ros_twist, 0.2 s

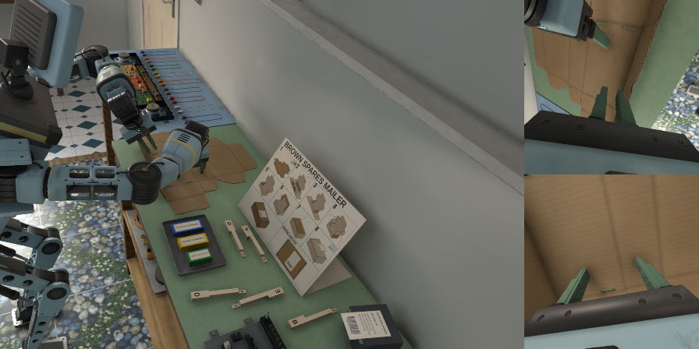R 635 -79 16, 0 20 -98, 100 0 0, 83. L 511 -1 101, 44 -1 -90, -90 1 -44, 16. Base. Camera 174 -1268 1017, 44 66 -61, 88 -45 14

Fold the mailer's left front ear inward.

right_twist: {linear: {x: 0.000, y: 0.000, z: 0.000}, angular: {x: 0.00, y: 0.00, z: 0.00}}
right_gripper: {position: 0.084}
left_twist: {linear: {x: 0.000, y: 0.000, z: 0.000}, angular: {x: 0.00, y: 0.00, z: 0.00}}
left_gripper: {position: 0.016}
cmd_vel: {linear: {x: -0.002, y: 0.001}, angular: {z: 0.00}}
